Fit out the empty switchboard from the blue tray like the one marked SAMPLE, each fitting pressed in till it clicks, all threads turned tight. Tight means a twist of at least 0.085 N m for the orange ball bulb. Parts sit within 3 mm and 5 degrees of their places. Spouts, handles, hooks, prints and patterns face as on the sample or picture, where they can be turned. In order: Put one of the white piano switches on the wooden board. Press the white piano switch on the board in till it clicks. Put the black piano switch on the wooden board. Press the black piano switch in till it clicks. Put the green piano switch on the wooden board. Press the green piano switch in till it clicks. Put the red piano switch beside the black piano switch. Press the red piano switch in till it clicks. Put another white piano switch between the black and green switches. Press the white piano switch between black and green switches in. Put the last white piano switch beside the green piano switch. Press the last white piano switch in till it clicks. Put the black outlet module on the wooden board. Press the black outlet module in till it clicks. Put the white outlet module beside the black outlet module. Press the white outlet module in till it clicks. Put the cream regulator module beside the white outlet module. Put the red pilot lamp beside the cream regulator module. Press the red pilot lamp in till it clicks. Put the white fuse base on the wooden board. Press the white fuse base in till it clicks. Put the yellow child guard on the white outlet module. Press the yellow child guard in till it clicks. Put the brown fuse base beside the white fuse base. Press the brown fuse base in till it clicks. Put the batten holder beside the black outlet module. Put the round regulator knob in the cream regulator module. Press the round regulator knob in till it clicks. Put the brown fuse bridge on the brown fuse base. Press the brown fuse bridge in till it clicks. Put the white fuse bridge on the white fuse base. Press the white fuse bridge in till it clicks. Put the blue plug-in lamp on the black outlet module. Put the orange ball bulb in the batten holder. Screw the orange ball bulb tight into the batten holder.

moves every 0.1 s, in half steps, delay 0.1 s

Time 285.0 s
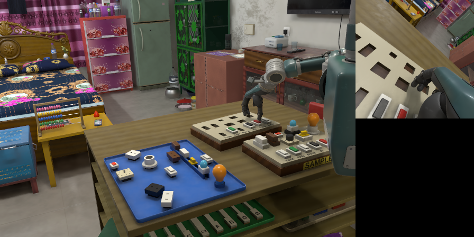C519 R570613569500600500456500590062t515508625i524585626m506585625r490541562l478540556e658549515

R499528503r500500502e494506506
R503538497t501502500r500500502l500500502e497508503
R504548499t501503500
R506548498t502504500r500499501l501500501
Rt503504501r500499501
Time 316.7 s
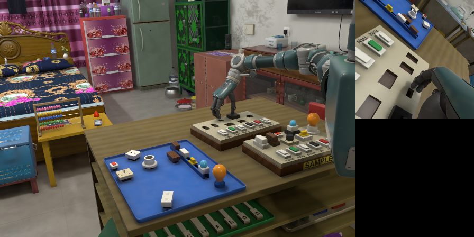C519 R544615583503600503411504455057t516509624i524582626m507582626r490540566l479539560e614554536

R491450488495504510500t500505501
R468442469497514510500t499501500
R443456448499524504500t499497499
R422474437499528503500
R410486433499528503500t500497499
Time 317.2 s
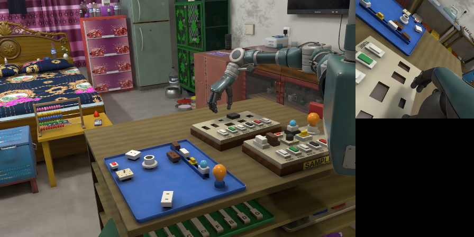C519 R539607579500600501407501462052t515514625i524582626m507582626r490540566l479539560e619553536

R405492430501526502500
R405496430501526502500
R404498429501528502500e462498507
R404500429501528502500e451498507
R404500429501528502500e443498508
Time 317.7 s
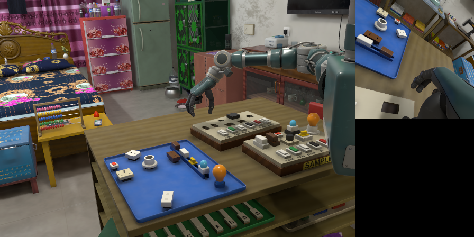C519 R515605563500600501401500485055t515511624i524582626m507582626r490540566l479539560e613553536

R405504430500528500500e434502505
R405504430500528500500e424500502
R404506429501528502500
R404506429501528502500
R406510430500528500500
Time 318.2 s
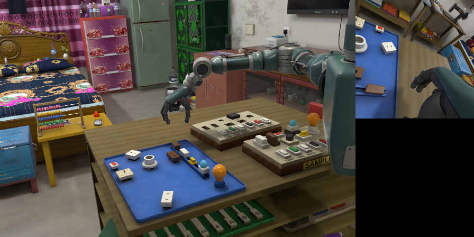C519 R490606546500600501400499509055t515511624i524582626m507582626r490540566l479539560e596553537

R406512430500528500500
R407514432501528502500
R407518432501528502500e397500467
R410522435501528502500e396502459
R417524441500528500500
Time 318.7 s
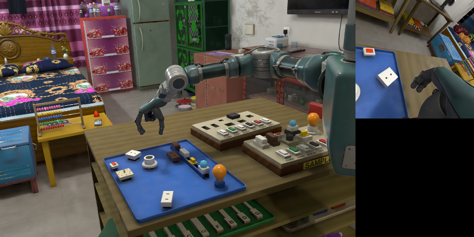C519 R468609531499600501405499530055t515511624i524582626m507582626r490540566l479539560e571554532

R435528451500528500500
R458530466501528502500
R478526480501522502500
R493514492
R499504498
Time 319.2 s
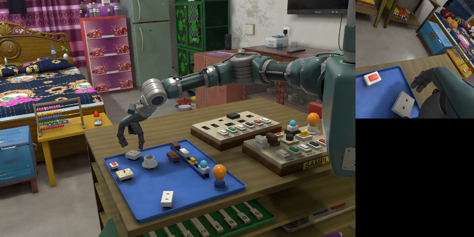C519 R451617518499600501415499553055t515511624i524582626m507582626r490540566l479539560e553556523

hold
R501500497
hold
hold
R506516498
R508532497502502499500
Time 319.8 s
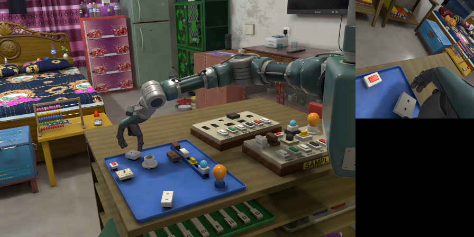C519 R450618519499600501416499554055t515511624i524582626m507582626r490540566l479539560e553557522

R506538498
R501528497t500503500i500497499m500497499
R501516497t500505500i500495499m500494499
R502502499500500500500t500505500i500495500
Rt500505500i500495500m500495500
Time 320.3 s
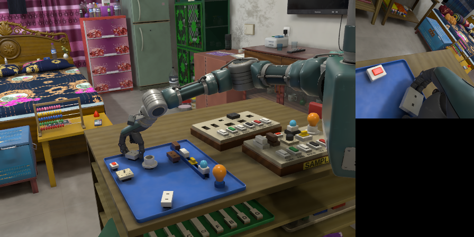C519 R451625518500600501416499555051t515513624i524579625m506580625r490540566l479539560e553560522

Rt500504500i500496500m500496500
Rt500504500i500495500m500496500
Rt500504500i500496500m500496500
Rt500501500i500501500m500500501
Rt501507499i499498500m500498500r500500499l500500499
Rt501514497i499495499m500495498r500500497l500500497
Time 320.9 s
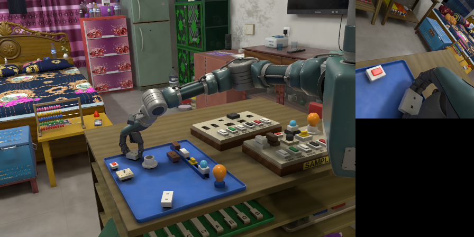C519 R451624519500600501416499555041t515518625i524574625m507574626r490540566l479539560e553560522

R504490499500498500500t501518496i499492498m499492497
R506474500500494500500t501516497r500500497l501500497
R522462509500488500500t501516497i499490498m500490497r500500497l501501498
R547458519500482500500l501501498e553478534
R574462535500478500500t501517497m500491498r500500497l500500498e583476547
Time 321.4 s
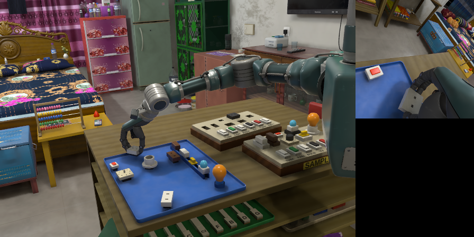C519 R454620520500600501413499550038t515520624i523573625m506573625r490540562l479540556e555558524

R590466542500476500500r500500497l500500498e598482547
R595474546500476500500e605488543
R597478545500474500500i500492499r500501497l500501498e604490535
R597484545500474500500
R598482547500476500500
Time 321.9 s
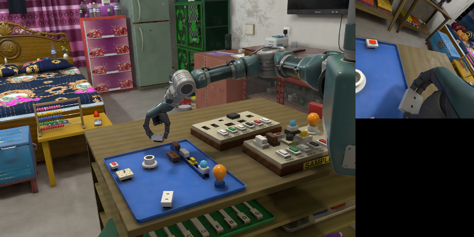C519 R477613531499600502405499530038t515520624i524573625m506573625r491541558l479540553e579554535

R600486547499476498500r499501499l500501499
R600488547499476498500
R598490547500476500500
R599492549500476500500r500502499
R599492549500474500500
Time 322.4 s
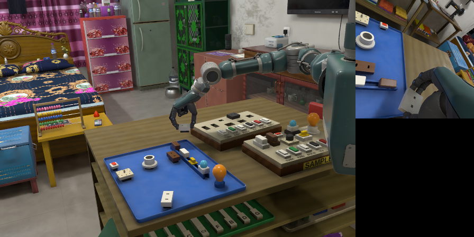C519 R501610544499600502401498510038t515520624i524573625m506573625r490542557l478542551e606553537

R600492547499474498500
R600494547499476498500
R600496547500476500500
R601498549500476500500e560500483
R601498549500474500500e551502482
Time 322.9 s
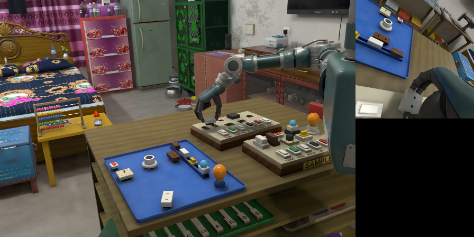C519 R527609556499600501401499489038t515520624i524573625m506573625r490543556l478542551e626551534

R599500549500474500500e544502486
R599500549500474500500e536500487
R595504546500476500500e526500490
R587506541500476500500e515502495
R569512532501476497500e503502501
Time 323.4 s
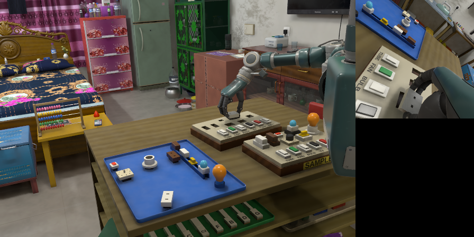C519 R551610569498600501405498468038t515520624i524573625m506573625r490543556l478542551e637551530

R549514525501474497500e491502505
R530514512500480500500e486502507
R514510503500490500500e489502504
R504504499
R499500498
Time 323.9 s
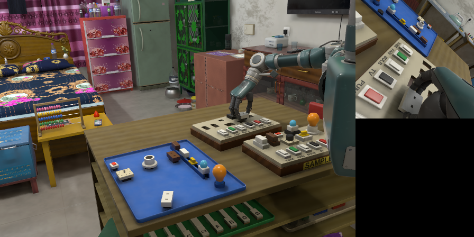C519 R561613573498600500411498454038t515520624i524573625m506573625r490543556l478542551e637552530

hold
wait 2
R499504498
R499510498
R499514498
R502514499
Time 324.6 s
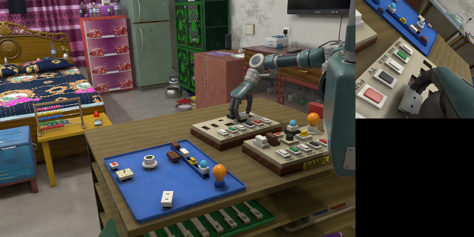C519 R560614574498600501411499454038t515520624i524573625m506573625r490543556l478542551e636552530

R501514497
R501512497
R501508497
R501502497
hold
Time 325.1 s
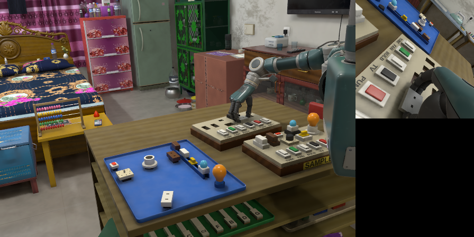C519 R560617574498600501411499454038t515520624i524573625m506573625r490543556l478542551e636552530

hold
R501498497499498498500t500509499i499496499m500496499
R501496497t499500500i500499500m500499500
Rt500499500i500501500m500501500
Rt500499500i500502500m500502500
R501496497t500499500i500503500m500502500
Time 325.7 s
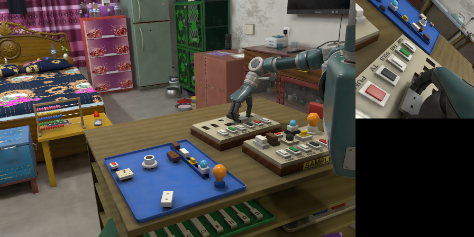C519 R560617574499600500412499453041t515518625i524574625m507574625r490543556l478542551e635552530

R499492496t500498500i500503500m500503500
R499478496t500493500i500507500m500507500r500498504l500499501
R494468494t500494500m500507500r500499503l500498505
R474472488r500498507l500499504
R457486482l500499503
